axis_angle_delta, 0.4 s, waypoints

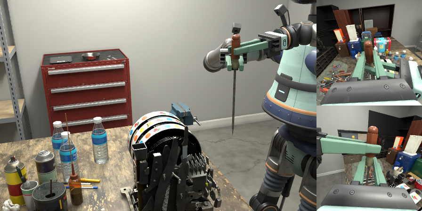R 496 253 1316, 43 90 -5, 90 -43 -2, 20. L 493 242 1360, 99 2 -14, 2 -100 0, 22. Camera 941 1044 1540, -25 -90 -35, -96 28 -2

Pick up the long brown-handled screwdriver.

right position: -0.1 0.0 0.0; rotation: 0.11 -0.27 0.96 0.2; gripper: 0.0
left position: 0.0 0.0 0.0; gripper: 4.2
